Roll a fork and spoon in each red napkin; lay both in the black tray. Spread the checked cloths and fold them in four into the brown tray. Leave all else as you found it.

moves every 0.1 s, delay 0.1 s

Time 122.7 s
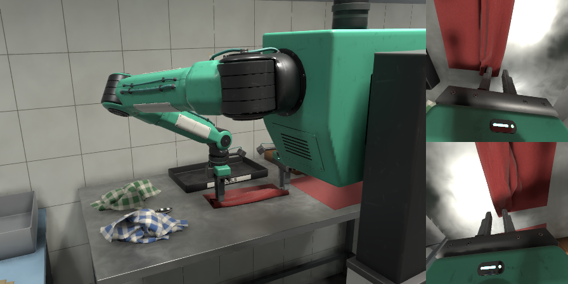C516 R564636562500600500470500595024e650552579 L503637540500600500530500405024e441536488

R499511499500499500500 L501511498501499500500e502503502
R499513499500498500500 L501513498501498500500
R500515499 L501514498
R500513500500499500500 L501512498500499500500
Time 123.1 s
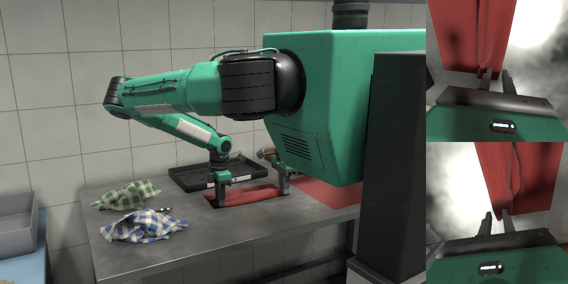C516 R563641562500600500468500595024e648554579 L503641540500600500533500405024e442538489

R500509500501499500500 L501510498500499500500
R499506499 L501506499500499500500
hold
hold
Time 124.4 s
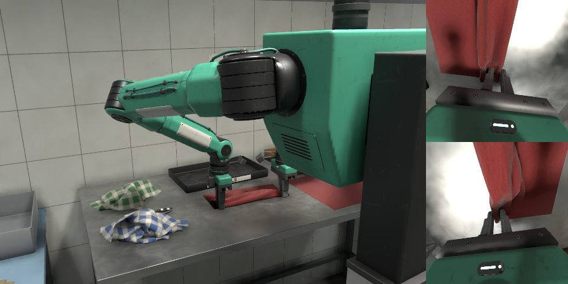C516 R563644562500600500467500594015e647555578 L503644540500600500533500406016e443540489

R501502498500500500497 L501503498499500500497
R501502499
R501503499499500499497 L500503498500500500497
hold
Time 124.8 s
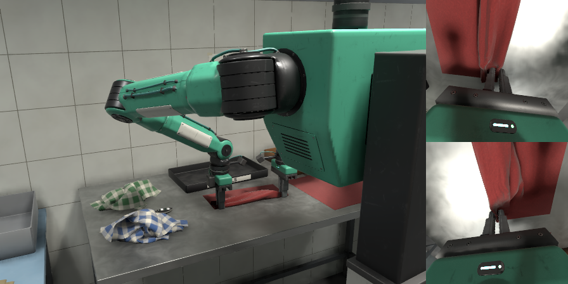C516 R563644562499600501467499594009e647555578 L503644540500600500534500406010e443540489

R501503499500500500497
R501503499500500500500
hold
hold
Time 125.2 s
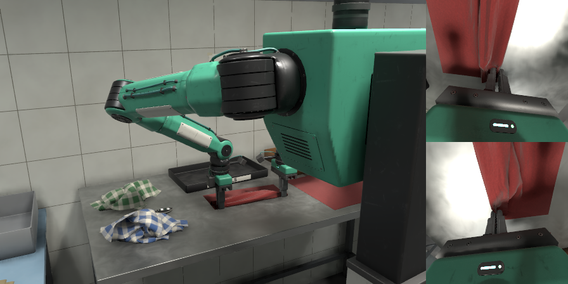C516 R563644562499600500466499594002e647555578 L503644540499600501534501406007e443540489

hold
R501503499500500500508
hold
hold
hold
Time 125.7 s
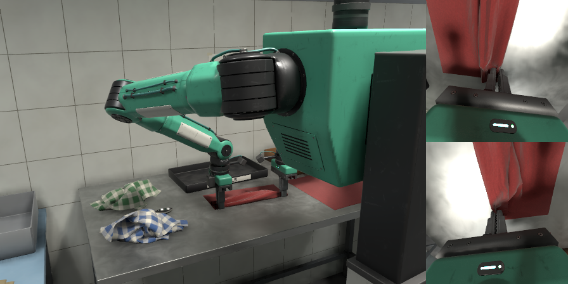C516 R563644562499600500466499594002e647555578 L503644540500600501534501406007e443540489

hold
R501500499499500499505 L500500498499500499497
R501496500 L499496499498500499500
R500492501498500499500 L499492501498500499500
R500488502497500499500 L499489502497500499500
R500489504496500498500 L498489503496500499500
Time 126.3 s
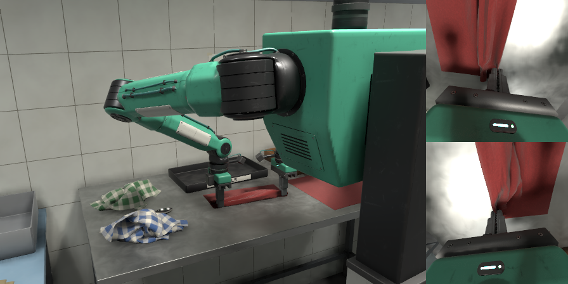C516 R563642562500600498466502594002e648554579 L503642540501600498534498406003e442539489

R499490506494500497500 L497490505494500498500
R498492507493500497500 L496492507493500498500
R497492508492500497500 L496493508492500498500
R498495508492500497500 L496495508492500497500
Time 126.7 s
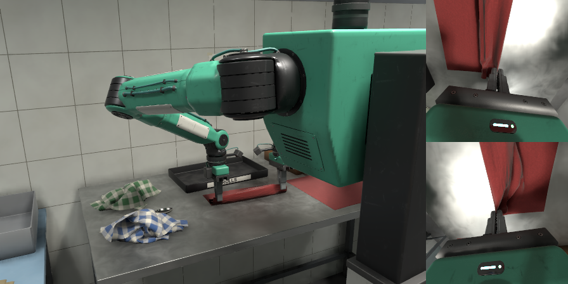C516 R562638565503600491466509594002e647552580 L502638542503600491534491406003e443538490

R497497509492500497500e491496503 L497497508492500497497e509501509
R496499509491500497500 L497500509492500497500
R496501510491500497500 L496501510491500497500
R496502510491500497500 L496503509491500497505
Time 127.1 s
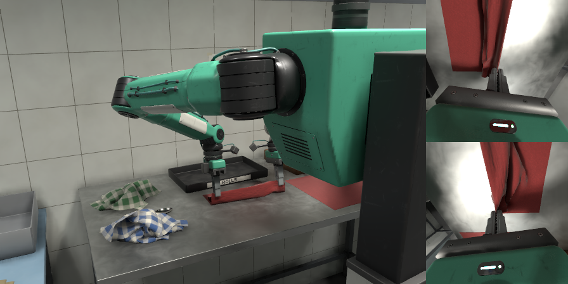C516 R561635569508597477467524591002e643550581 L501636547508597478533477409002e447539493

R497503510491500496500 L496503510491500497500
R497505508492500496500 L496505509491500497500
R497507508493500497500 L496507508492501497500
R497508508493500497500 L497508508492501498500
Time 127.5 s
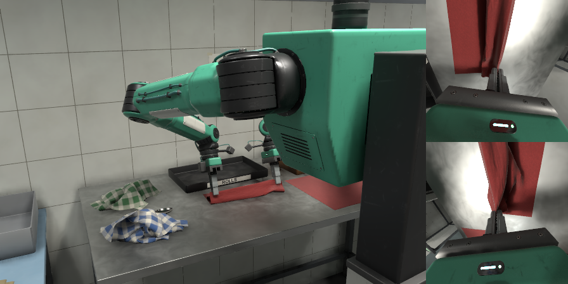C516 R559637574513593464469538587002e638553581 L499637551513593464532462413003e453544498

R497508507493500497500 L497508507493500498500
R498507505494500498500 L498507505495500498500
R499505503496500499500 L499506503496500499500
R499503501498500499500 L499503501
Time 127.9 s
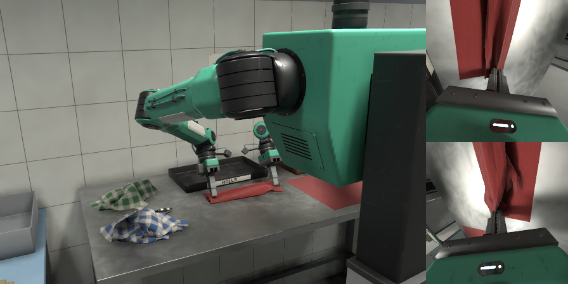C516 R558640577516588455470548583002e632556580 L498640554516588455529452417003e459549502

hold
L499500499500500500500
hold
L500501499
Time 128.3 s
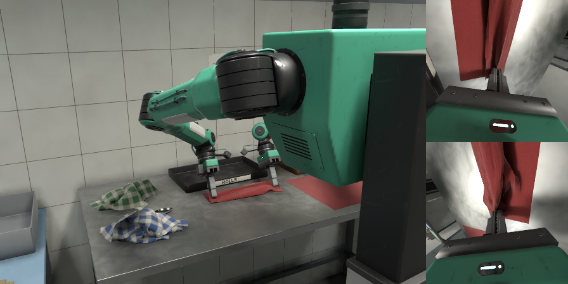C516 R558640578517587453471550582002e631557580 L498641555516587453529450418003e461550503

hold
hold
R501500499500500500510 L500500499500500500510
L500500499500500500509
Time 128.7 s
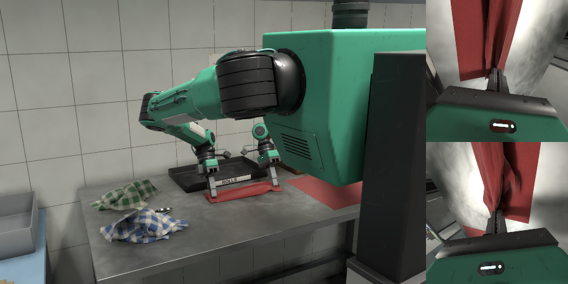C516 R558640578517587453471550582002e631557580 L498641555516587453529450418003e461550503

hold
hold
hold
R500498499 L500498499
R500495499 L500496499
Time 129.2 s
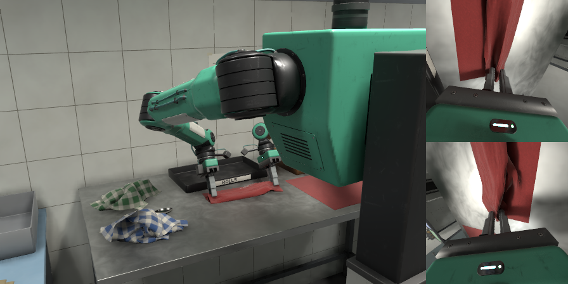C516 R558640578517587453471550582012e631557580 L497641555516587453529450418012e461550503

L500496499
hold
hold
hold
R500495500500500500514 L500495500500500500514
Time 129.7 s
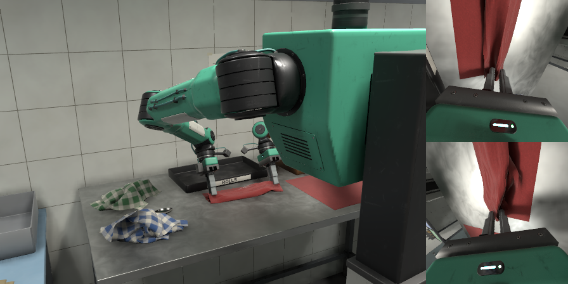C516 R558639578517587453471550582012e631556580 L497639555516587453529450418012e461549503

R499490502 L500490501501500500500
R498489505504500502500 L499489505505500501500e494487499
R497491506509500503500e506487504 L498492508509500503500e493485499
R496495508513500505500 L498496510512500505500
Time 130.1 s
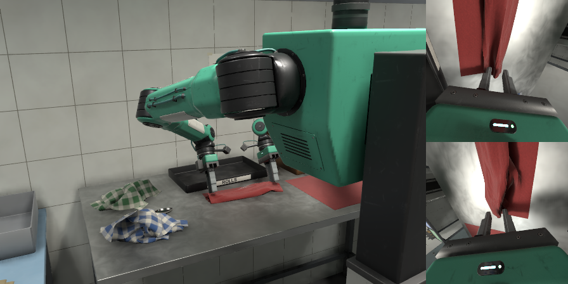C516 R558636579517587453471549582026e632554581 L497637556516587454529451418026e459546502

R495500509515500506500 L498500511514500505500
R496503509515500506500 L498502512515500505500
R496503509515500505500 L498501513516500506500
R495502510516500506500 L498501513516500506500
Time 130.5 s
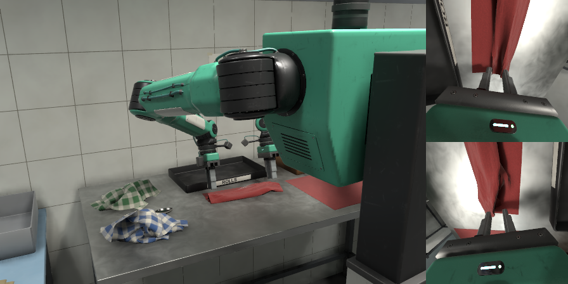C516 R556635583509596474467527591026e636550582 L496635562509596474532472409026e455542500

R495501509516500506500 L498501512515500505500e494489497
R496500507513500505500 L498501510513500504500
R498500505509500503500 L499500507510500503500
R499500503
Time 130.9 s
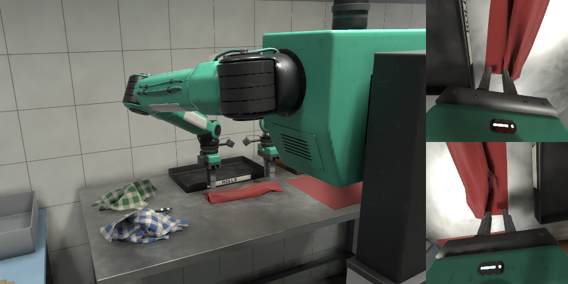C516 R554635587502600496466504594026e639549582 L495636567501600496533495406026e452537499

R500501501501500501500
hold
hold
R500502499 L500503500
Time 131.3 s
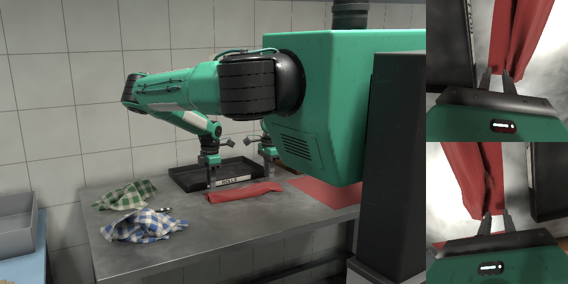C516 R553635589500600500466500594026e640548582 L495636568500600500533500406026e452537498

R501505500 L499506500
R502509501e497500500 L499508500
R502511501 L499510500
R502511502 L500512500
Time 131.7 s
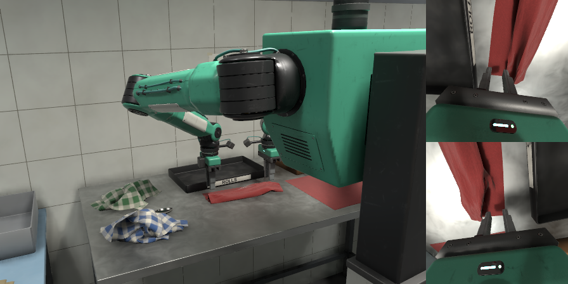C516 R554636589500600500466500594026e640549582 L495637568500600500534500406026e452538499

R503512502 L499512501
R503511502 L499511501
R503511501 L499511500
R502509501 L499510500
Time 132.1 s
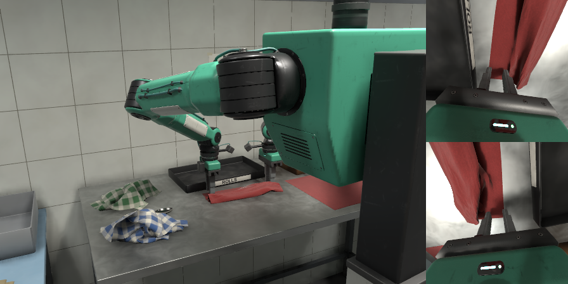C516 R555642590500600500466500594026e640551581 L494642569500600500533500406026e454541499

R501507500 L499507500
hold
hold
hold
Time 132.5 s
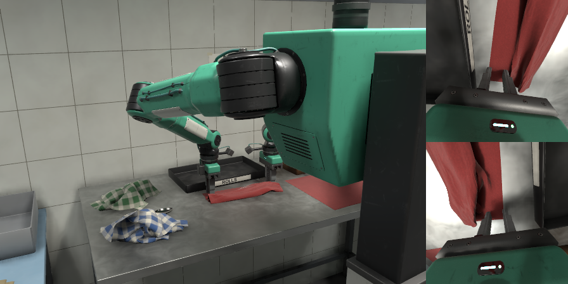C516 R555644591500600500466500594026e639552581 L494645569500600500533500406026e454543499

R501503500500500500497 L500504499500500500497
hold
R501503499500500499497 L500504499500500500497
hold
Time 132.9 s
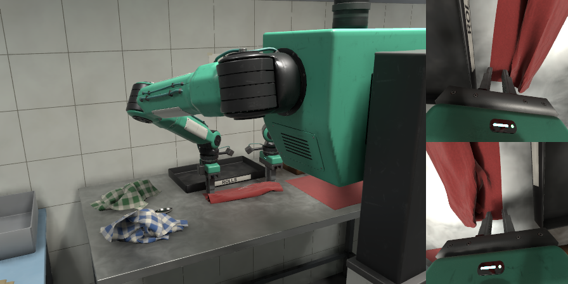C516 R555644591499600500466500594023e640552581 L494645570500600500533500406023e454543499

R501503499500500500497 L500504499500500500497
hold
R501503499500500500497 L500504498500500500497
hold
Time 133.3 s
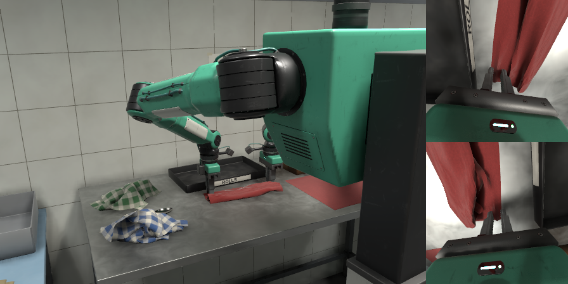C516 R555644591500600500466500594017e640552581 L494645570500600500533500406017e454543499

R500502499499501500497 L500504498500500500497
hold
R501503499500500499497 L500504499500500500497
hold
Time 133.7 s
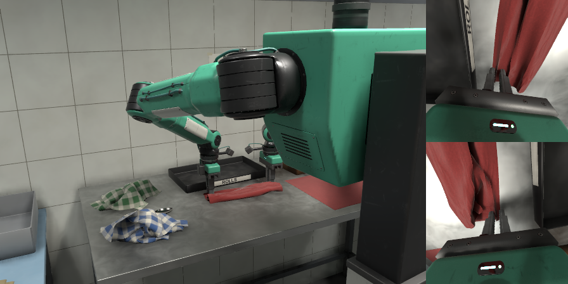C516 R555644591499600500467500594011e640552581 L494645570500600500533501406011e454543499

R501502499500500500497 L500504498499500500497
hold
hold
hold
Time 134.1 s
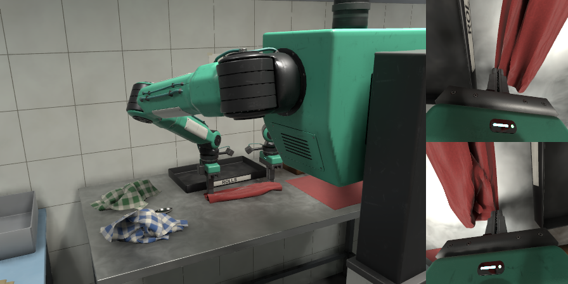C516 R555644591500600500467500594002e640552581 L494645570500600500533500406002e454543499

hold
L500504498500500500496
hold
hold
L500504499500500500508
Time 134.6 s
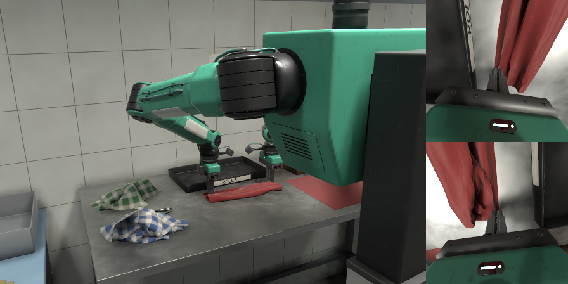C516 R555644591500600500467500594002e640552581 L494645570500600500533500406001e454543499

hold
hold
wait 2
R501499498501500500497 L501500497500500500505
R502495496 L501496495501500500500
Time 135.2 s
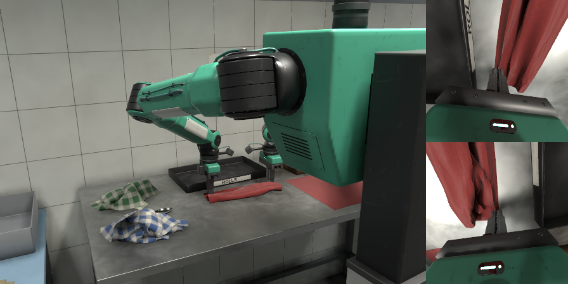C516 R555644591500600500467500594002e640552581 L494645570500600500533500406002e454543499

R502490495502500500500 L502490494502499501500e494488497
R502486494502500501505 L503485492503500501500e492484496
R503484493502500501500 L503483491503500501500e492485496
R503485492502500501500 L503485491502500501500e493487496
